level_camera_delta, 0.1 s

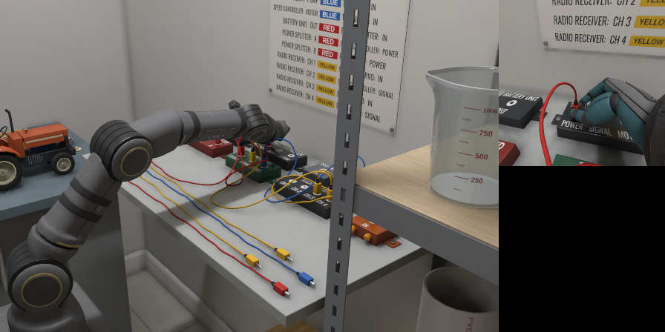R 49 471 1279, -22 71 67, 88 -14 44, 0, tips 16 31 103, 13 49 105, 6 37 53. Base. Camera 511, 0 39 92, 100 0 0

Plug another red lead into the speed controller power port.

R500501499500500500501t499505499i501493498m500500500 B500500500
